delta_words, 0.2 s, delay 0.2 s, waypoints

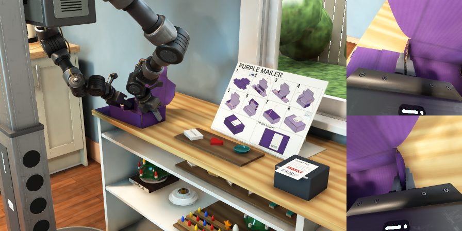R -74 607 1656, 38 84 38, 71 0 -71, 9. L -217 597 1811, 57 60 56, 70 0 -71, 2. Base. Camera 634, 0 34 94, 100 1 0

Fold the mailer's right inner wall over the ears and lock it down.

R right 1 down 8 away 5 tipaway 3 ccw 1 tipright 3 close 1 L right 2 down 5 away 4 tipaway 1 tipright 1 close 2 B500500500
